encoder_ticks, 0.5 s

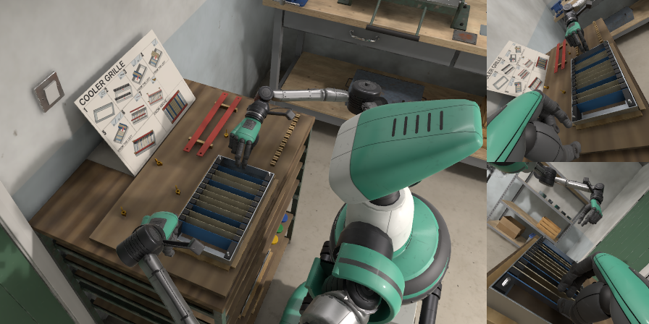R joints 68 66 -58 104 140 -62 -72, 462 -133 85, 1 51 -86, -1 86 51, 6, tips 14 36 124, 24 58 125, 6 58 125, -10 41 60, -22 40 54. L joints 125 73 -94 100 128 -78 -41, 471 257 200, 0 -6 -100, -33 94 -5, 12, tips 15 -28 124, 15 -66 126, 7 -44 74, -10 -40 66, -21 -39 60. Torso joints 202. Base. Camera 121 662 1080, 26 -61 -75, -91 -40 1
2821,2803,1392,3230,3640,1348,1233,6,14,36,124,24,58,125,6,58,125,-10,41,60,-22,40,54,3472,2883,975,3187,3503,1160,1587,12,15,-28,124,15,-66,126,7,-44,74,-10,-40,66,-21,-39,60,202,0,0,2048

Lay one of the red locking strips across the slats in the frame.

3013,2716,1331,3252,3396,1222,1519,7,15,36,124,24,57,125,6,58,125,-10,40,65,-21,39,59,3473,2883,976,3187,3503,1159,1587,12,15,-27,124,15,-66,125,7,-44,74,-10,-41,66,-21,-39,60,202,0,0,2048
